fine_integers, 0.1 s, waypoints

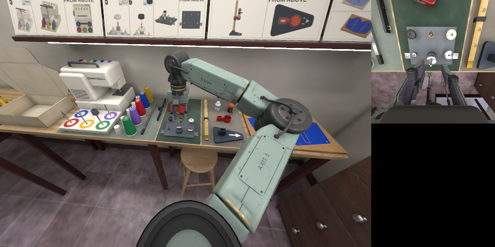R 696 59 121, 0 0 -100, -4 -100 0, 39. Camera 238 5 513, 72 4 -69, 6 -100 0
69556,5939,12083,-31407,688,11,3875

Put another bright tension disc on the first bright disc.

69758,4692,12258,-31424,709,59,3874
